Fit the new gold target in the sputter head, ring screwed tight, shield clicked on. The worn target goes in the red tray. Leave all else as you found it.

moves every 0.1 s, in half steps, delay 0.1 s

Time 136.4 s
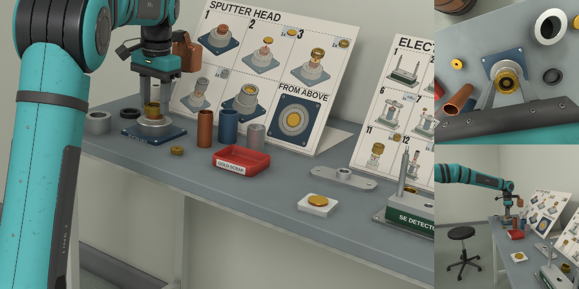C522 R473640633500600500417500555047

R500498496500368500500
R500498496500368500500
R500498496500366500500
R500498496500366500500
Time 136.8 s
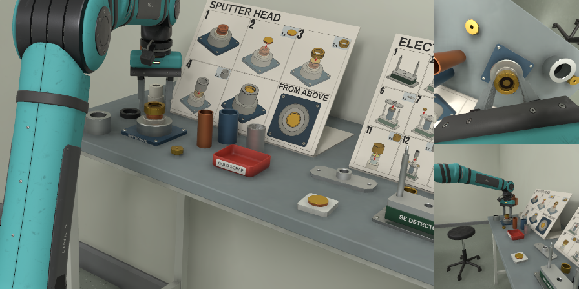C522 R472640633500600500402500481047

R500496496500390500500
R500490496500432500500
R500488496
hold
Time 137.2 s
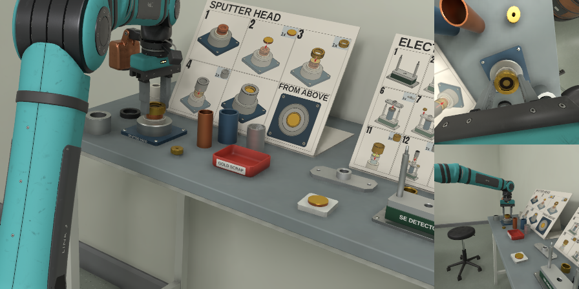C522 R472640633500600500434500425047

hold
hold
R501486497
R501476497
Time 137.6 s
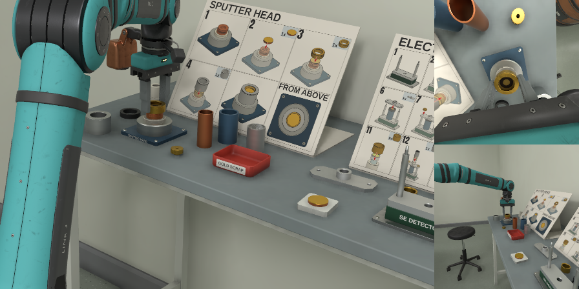C522 R472639633499600500437500423047

R501468497500504500500
R499468498500508500500
R494470500500520500500
R489472505500530500500
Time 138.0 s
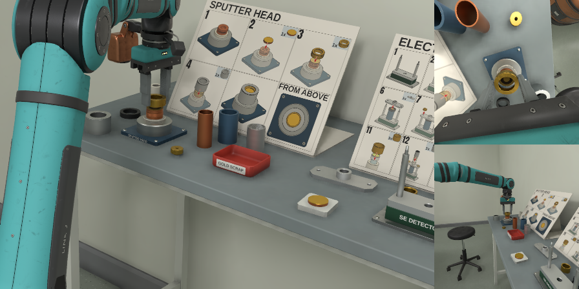C522 R473635633500600500434500425047

R479482513500540500500
R471494518500544500500
R462506524500546500500
R459512527502544499500
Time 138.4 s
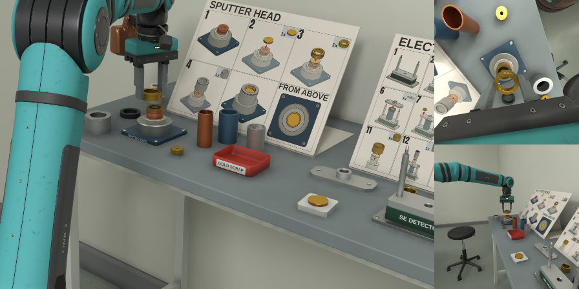C522 R469633635500600500419499441047

R457512528502544499500
R457514528502546499500
R457514528500546500500
R457516528500546500500
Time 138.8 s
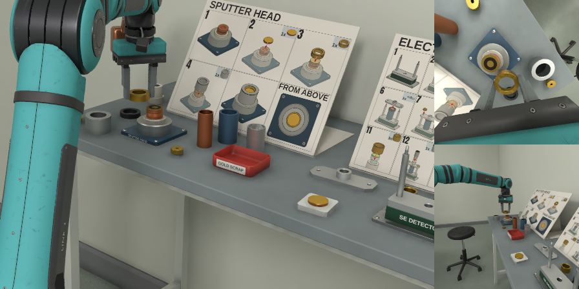C522 R462636640500600500406500465047

R457514528500544500500
R457514528500544500500
R457514528500546500500
R457514528500546500500
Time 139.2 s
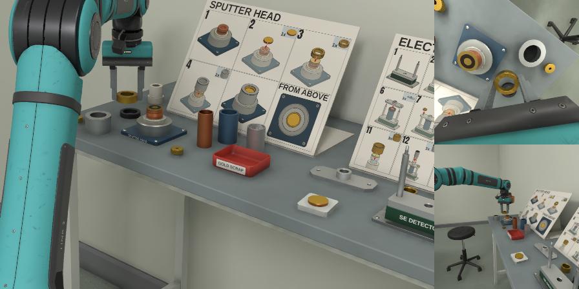C522 R455639646500600500400500491047

R459514527501546502500
R457514528503544501500
R457514528502546499500
R457514528500546500500
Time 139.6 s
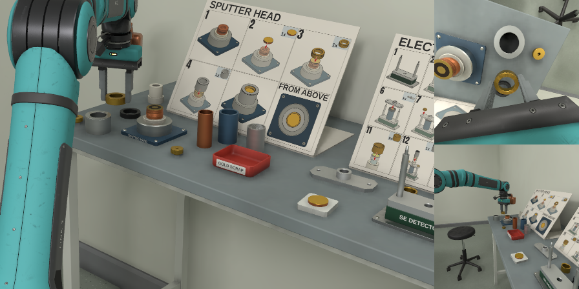C522 R448642651500600500402500518047

R459514527500546500500
R459516527500544500500
R466518522500544500500
R473524518500546500500
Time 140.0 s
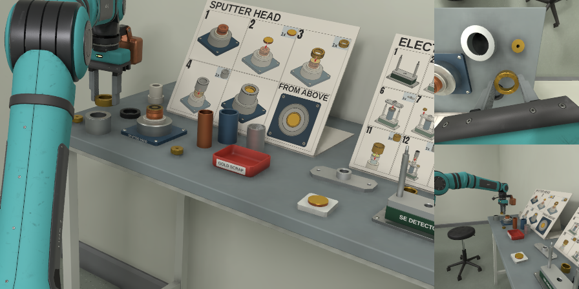C522 R441645656500600500410500544047

R483530511500546500500
R489532505502542499500
R494530500502532499500
R497524499500520500500
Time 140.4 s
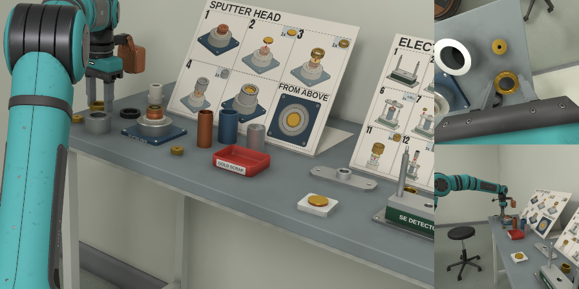C522 R438651658500600500424500565047

R499514498
hold
hold
R501498497500500500513
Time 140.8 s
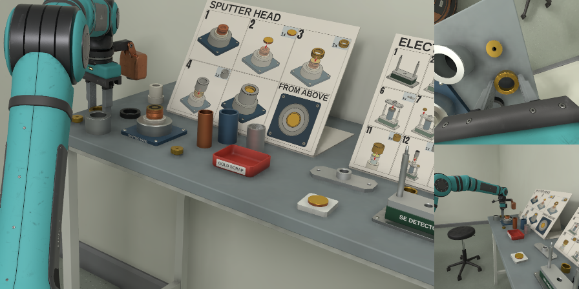C522 R438653658500600500428500570047

hold
hold
hold
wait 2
R501474497511492500500
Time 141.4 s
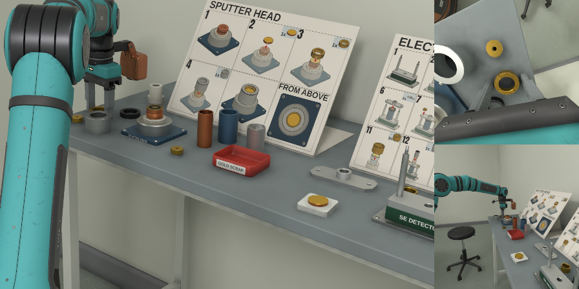C522 R438654658500600500428500570060

R505452496519486499500
R517432489527478498500
R530428479533476497497
R547436466536474494500
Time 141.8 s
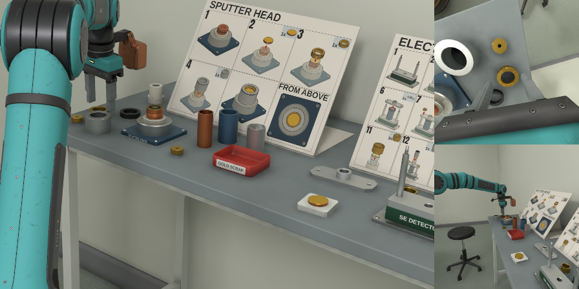C522 R439646658500599510423494563059

R561442454538476493500
R572448445539478490500
R578452442540478488500
R579454440539480484500
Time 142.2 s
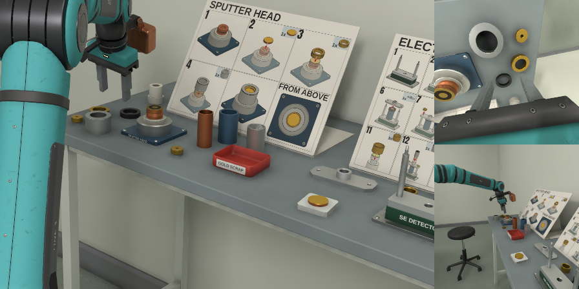C522 R449637650501595532414485549057

R579454440538480482496
R577456440537482479500
R575460441536484477500
R567474447535484475500
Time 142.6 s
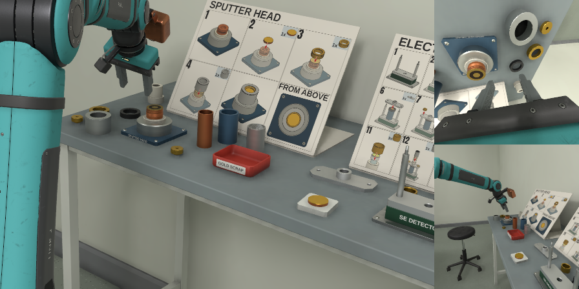C522 R463630641506585552408485535053

R554494458535484475500
R539522473533482474500
R524542484531482475500
R512548493523486478500
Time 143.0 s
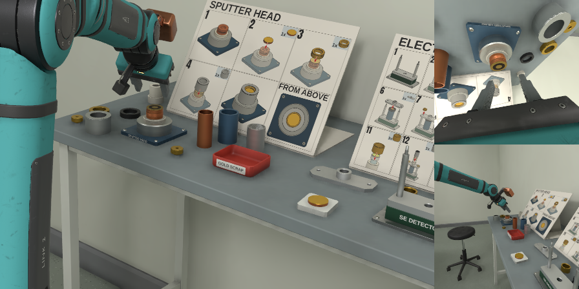C522 R472630635511571569403493523053

R507540495517490484500
R501524497511494491500
R501510497
hold
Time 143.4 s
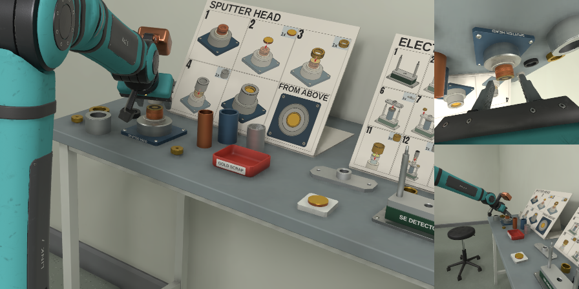C522 R473637634513563577401500517053

hold
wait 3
R499498498
R499498498500500500460
R499498498500500500460
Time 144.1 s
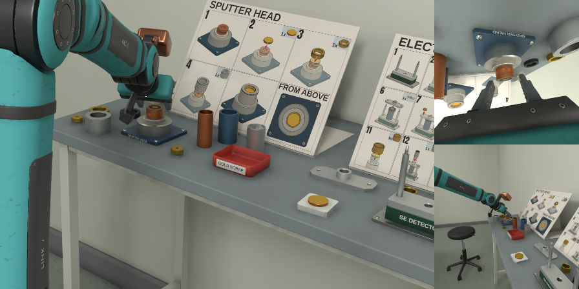C522 R473637634513563577401500517053

R501498497500500500460
R501498497500500500490
R501498497500500500490
R499498498500500500490
hold
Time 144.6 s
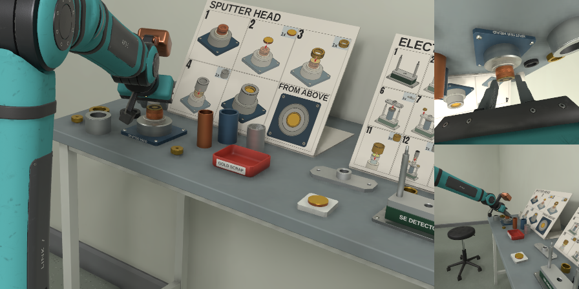C522 R473637634513563577401500517037

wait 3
R499488498
R501476497
R506456493
R516444485500502500500
